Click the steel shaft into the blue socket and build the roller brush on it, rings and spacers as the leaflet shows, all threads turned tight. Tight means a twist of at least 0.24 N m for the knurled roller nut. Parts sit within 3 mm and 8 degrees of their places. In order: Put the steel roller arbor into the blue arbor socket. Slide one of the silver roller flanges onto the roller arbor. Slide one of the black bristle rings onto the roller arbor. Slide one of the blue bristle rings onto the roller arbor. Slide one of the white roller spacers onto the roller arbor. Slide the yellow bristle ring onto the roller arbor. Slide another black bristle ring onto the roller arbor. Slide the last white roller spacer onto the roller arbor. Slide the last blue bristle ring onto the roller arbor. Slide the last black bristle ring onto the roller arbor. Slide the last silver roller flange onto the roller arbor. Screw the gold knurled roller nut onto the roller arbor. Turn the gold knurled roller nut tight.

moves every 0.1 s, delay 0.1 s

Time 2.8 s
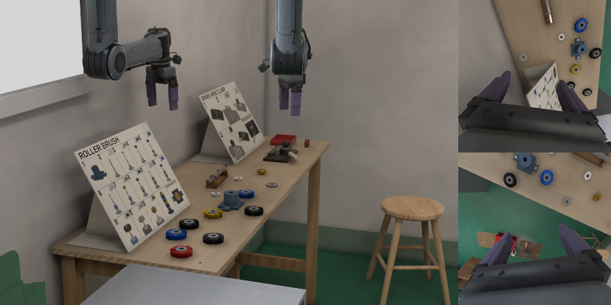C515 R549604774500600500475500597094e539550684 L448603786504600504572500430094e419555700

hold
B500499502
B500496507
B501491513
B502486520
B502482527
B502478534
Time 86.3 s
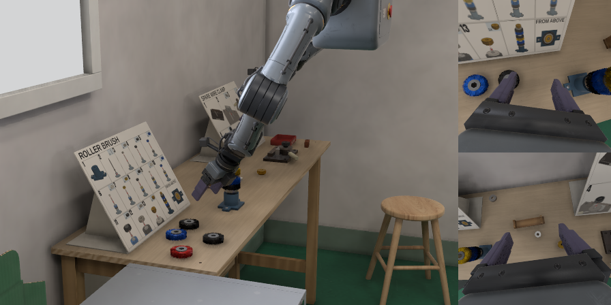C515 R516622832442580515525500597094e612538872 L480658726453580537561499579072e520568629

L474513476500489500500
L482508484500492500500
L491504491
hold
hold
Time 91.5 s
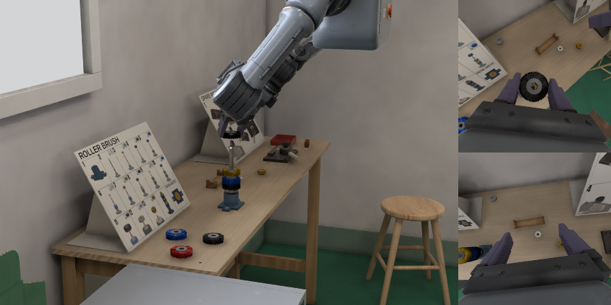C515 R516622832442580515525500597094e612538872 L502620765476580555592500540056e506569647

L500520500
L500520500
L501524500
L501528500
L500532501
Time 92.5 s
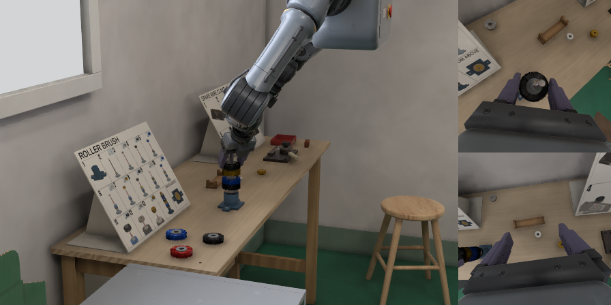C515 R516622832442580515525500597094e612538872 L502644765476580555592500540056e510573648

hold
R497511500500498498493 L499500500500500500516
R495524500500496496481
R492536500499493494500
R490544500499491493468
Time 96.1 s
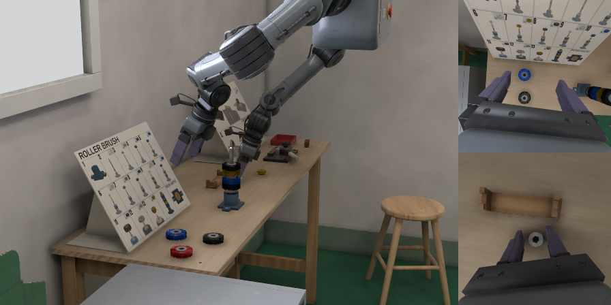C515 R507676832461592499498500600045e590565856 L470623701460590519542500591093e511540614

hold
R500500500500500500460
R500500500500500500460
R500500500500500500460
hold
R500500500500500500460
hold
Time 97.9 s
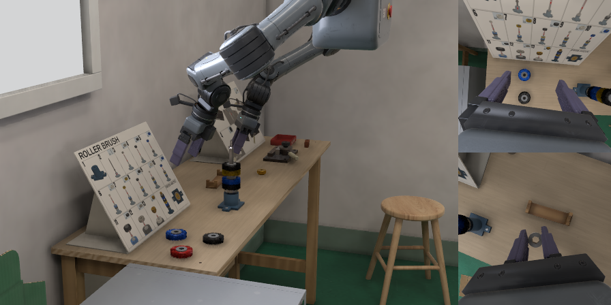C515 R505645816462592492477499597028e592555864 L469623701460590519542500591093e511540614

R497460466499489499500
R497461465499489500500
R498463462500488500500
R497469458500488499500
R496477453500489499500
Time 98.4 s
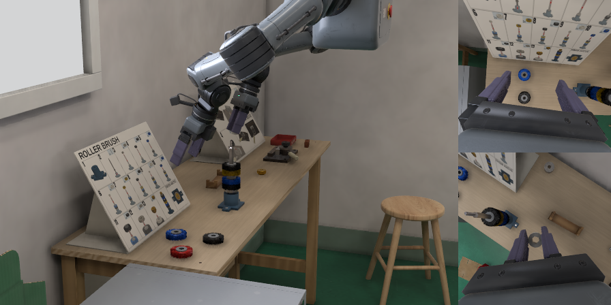C515 R504624797464592483457500590028e582553864 L470623701460590519542500591093e511540614

R496486449500491500500
R496494448500492500500
R497501449500492500500
R497504454500493500500
R498504464500494500500
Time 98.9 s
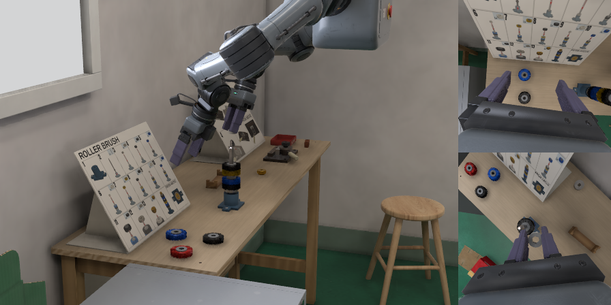C515 R501619769468592477442500582028e562559851 L469623701460590519542500591093e511540614

R499502476500496500500 L500500500
R500501488
R500500497
hold
hold
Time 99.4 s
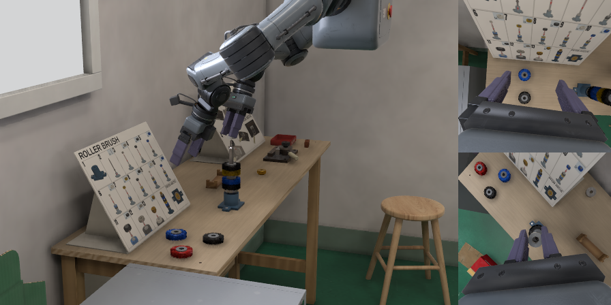C515 R501620760469592476438500579028e555562843 L469623701460590519542500591093e511540614

R500508500
R500515500
R500518500
R500518500
R500520500
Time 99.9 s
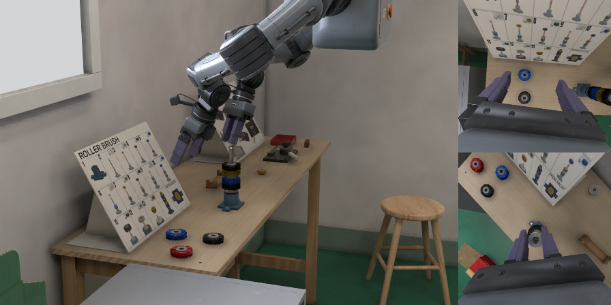C515 R501627760469592476438500579028e557564843 L469623701460590519542500591093e511540614

R501522500
R500524500
R500525500
R500520500
R500512500
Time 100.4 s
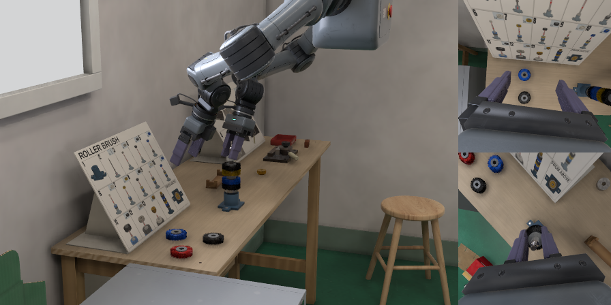C515 R501639760469592476438500579029e562567842 L469623701460590519542500591093e511540614

R500505500
hold
hold
R500500500
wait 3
R500500500500500500516 L498511499
L495523497499501499493
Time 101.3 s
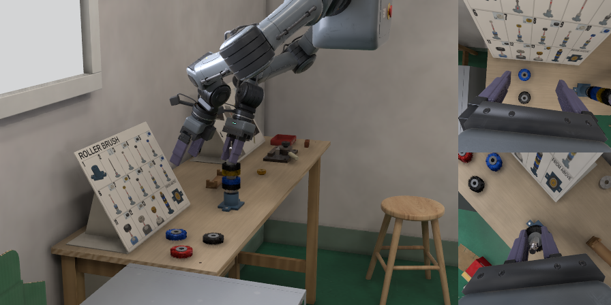C515 R501641760469592476438500579029e562568842 L469623701460590519542500591093e511540614

L493535496499503498500
L492543495500503499487
L492548494500503499500
R501500501 L492549493499503498495
R508497507 L491547494499503499500
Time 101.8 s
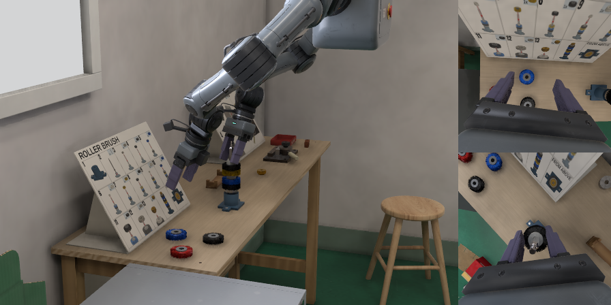C515 R501641760469592476439500579045e563568842 L465645698464591519547500588075e512550618

R517495514 L492543495499503499497
R525492523 L495533496500502499500
R527489531500500500506 L496522497500501500500
R519489532499505501500 L498511499
R510491530499511503513 L499503500
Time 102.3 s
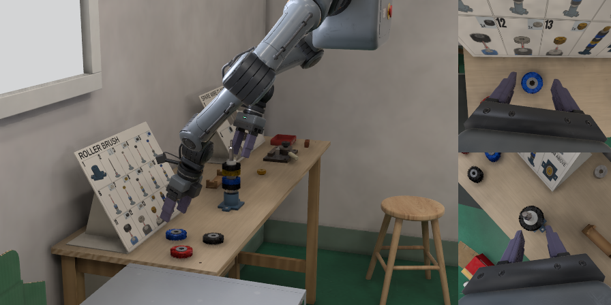C515 R511637770469592476439500579045e572564852 L462663696466592520550500587072e512556624

R504492531499515504500
R501491536499517504508
R500491539499517504500
R500491539499516505507
R500491539499517505500
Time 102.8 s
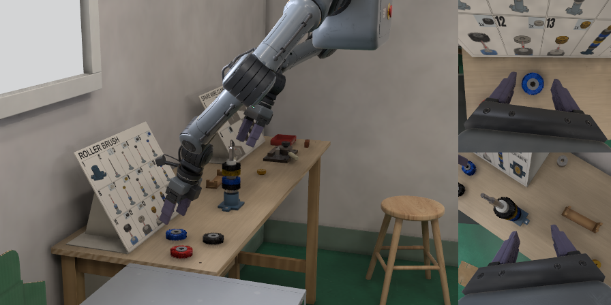C515 R514632789457589485463498593065e588556863 L461664696466592520550500587072e512557624

R500491539499517505506
R500491539499517505500
R500491540499517505507
R501491540499516504500
R501490539499516504506
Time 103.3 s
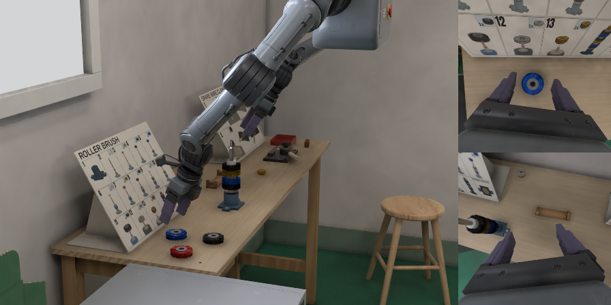C515 R515627811447585499495498600085e602546870 L461664696466592520550500587072e512557624

R501491537500516504500
R501492534500515504503
R501494526499511504500
R501496518500507502500
R500498509500504501500
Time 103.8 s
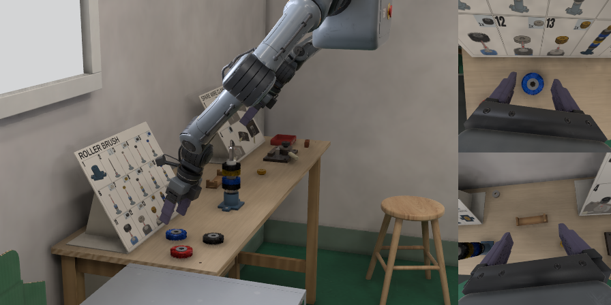C515 R516622830442580513522500597094e611537873 L461664696466592520550500587072e512557624

hold
hold
hold
R500500500
L500504500
L501512500
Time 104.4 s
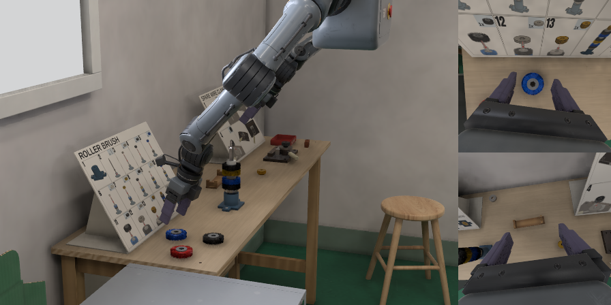C515 R516622832442580515526500597094e611536873 L461664696466592519550500587072e512557624

L501519500
L501522500
L500521500
L500517500
L500510500500501500500
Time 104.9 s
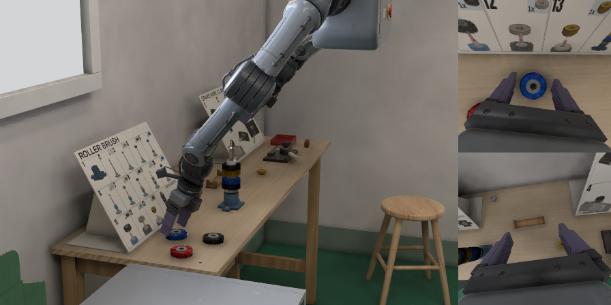C515 R516622832442580515526500597094e611536873 L462675696466592519550500587072e513563629

L500504500
hold
hold
L500500500500500500460
L500500500500500500460
L500500500500500500460
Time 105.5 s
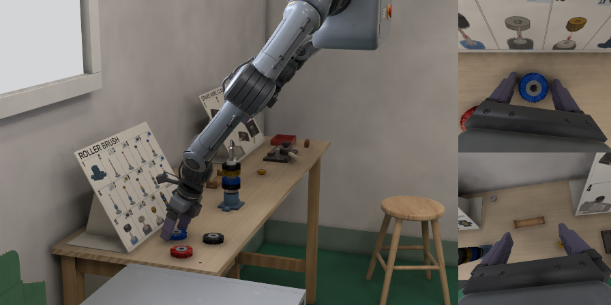C515 R516622832442580515526500597094e611536873 L462676696466592520551500586072e513563630

hold
L500500500500500500460
L500500500500500500490
L500500500500500500490
L500500500500500500490
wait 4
L501489501
L502476503500501500500
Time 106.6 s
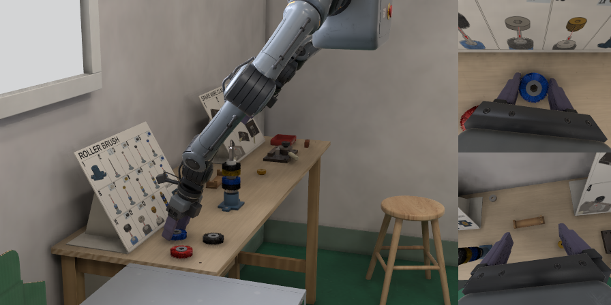C515 R516622832442580515526500597094e611536873 L462676696466592520551500586056e513562629

L504466508500502500500
L507461515500504499500
L511462521500509499500
L512465524500514500500
L515466527500515500500
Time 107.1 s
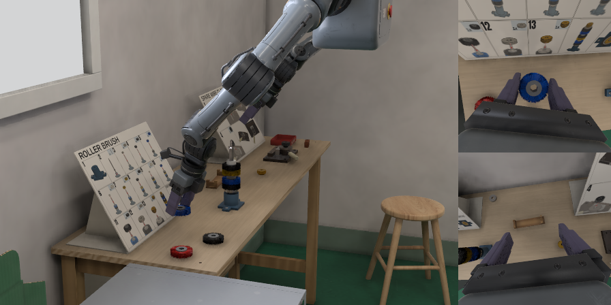C515 R516622832442580515526500597094e611536873 L465658702468592522557500582056e511556624

L516465530500513500500
L517464532500513500500
L517463532500513499500
L517464531500512499500
L517465532500512500500
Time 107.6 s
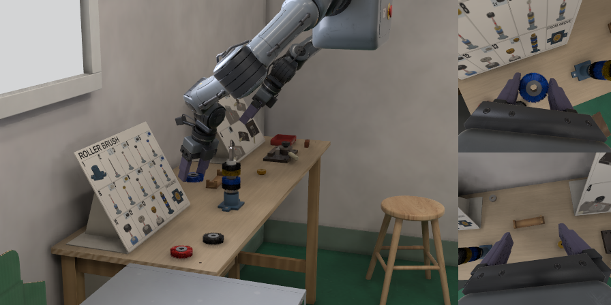C515 R516622832442580515526500597094e611536873 L475638718475592530577500564056e506552625

L519466534500514500500
L519469535500515499500
L521476538500513499500
L523483541500511500500
L524491543500510500500
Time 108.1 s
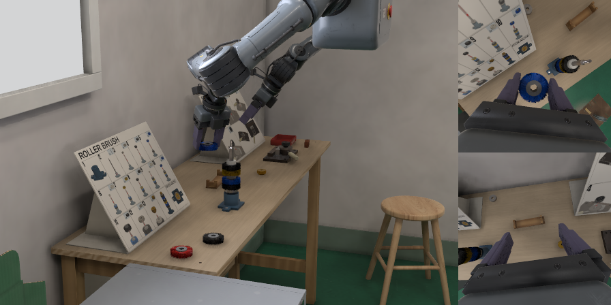C515 R516622832442580515526500597094e611536873 L486621737483592536590500543056e497554638

L524497544500509500500
L523501542500509500500
L522503538500508500500
L517504529500506500500
L511503520500504500500
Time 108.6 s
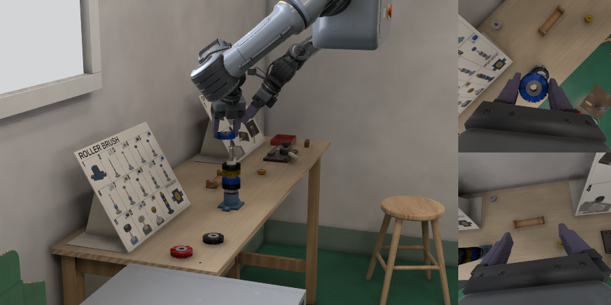C515 R516622832442580515526500597094e611536873 L500619762490592538597500525056e492562664

L505501509
L502500503500501500500
L500500500
hold
hold
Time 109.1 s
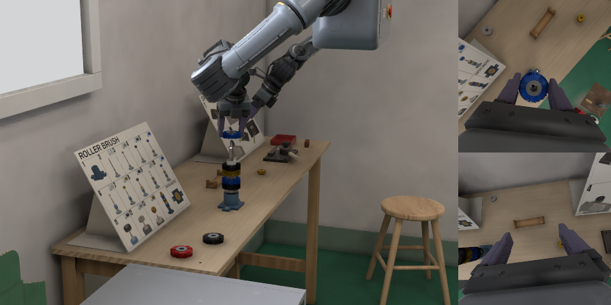C515 R516622832442580515526500597094e611536873 L502620765491592538598500522056e492562667

hold
L500507500
L500514500
L501517499
L500516499
L500517500
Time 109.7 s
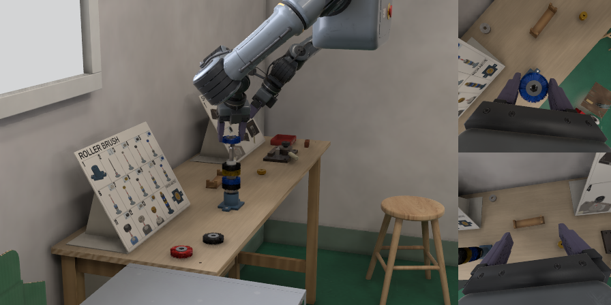C515 R516622832442580515526500597094e611536873 L502625765491592538598500522056e494564665

L500519500
L500520500
L500520500
L500516500
L500510500
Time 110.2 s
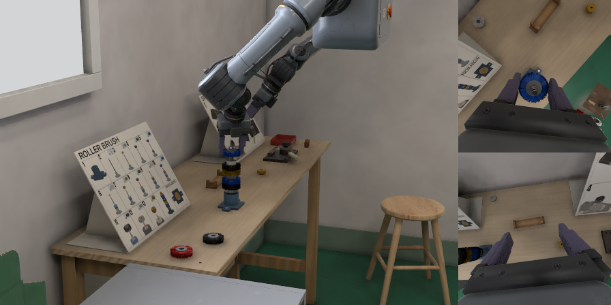C515 R516622832442580515526500597094e611536873 L502636765491592538598500522056e497567663

L500505500
hold
hold
L500500500500500500516
hold
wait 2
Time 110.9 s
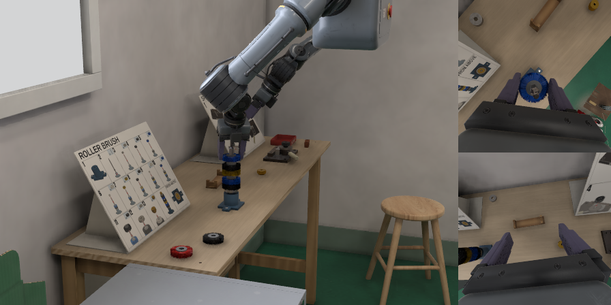C515 R516622832442580515526500597094e611536873 L502638765491592538598500522056e498568663

hold
hold
L500499499
L503497490
L506495479
